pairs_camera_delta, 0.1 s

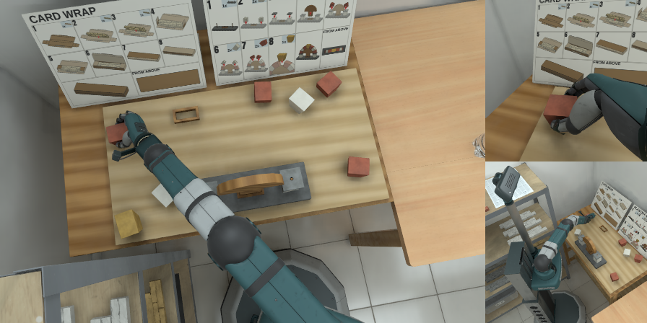R -359 -83 1086, -67 18 72, -3 -98 21, 47, tips 15 15 124, 21 75 125, 4 78 125. Base. Camera 1087, 1 -22 -98

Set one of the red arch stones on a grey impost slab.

position x=+1 y=-2 z=-11 rotation rx=+3.0 ry=-0.3 rz=-1.4 grip=-15 thumb thumb_x=+1 thumb_y=+21 thumb_z=-4 index index_x=+0 index_y=-14 index_z=-3 middle middle_x=+0 middle_y=-8 middle_z=-1 | base forward=+0 left=+0 turn_left=+0.0
